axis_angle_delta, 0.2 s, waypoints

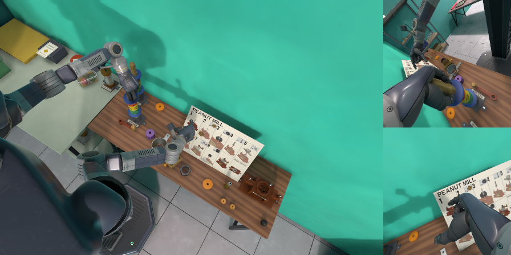R 561 -160 241, 48 60 -65, 78 -63 -1, 62, tips 15 -5 124, 15 99 126, 6 44 74, -10 40 66, -21 39 60. L 546 142 265, 0 -1 -100, 44 90 -1, 25, tips 17 -27 124, 24 -66 125, 5 -68 125, -10 -43 56, -22 -42 51. Base. Camera 115 -370 1245, 41 14 -90, 50 -86 9

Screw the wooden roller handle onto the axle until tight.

right position: 0.0 0.0 0.0; gripper: 6.2; thumb: 0.0 0.0 0.0; index: 0.0 0.0 0.0; middle: 0.0 0.0 0.0; ring: 0.0 0.0 0.0; little: 0.0 0.0 0.0
left position: 0.1 0.0 0.0; rotation: 0.11 -0.05 0.99 1.7; gripper: 1.0; thumb: -0.2 -1.6 -0.4; index: -0.1 0.8 -0.2; middle: 0.0 0.9 -0.2; ring: 0.0 0.1 0.0; little: 0.1 0.0 0.0
base: 0.0 0.0 0.0
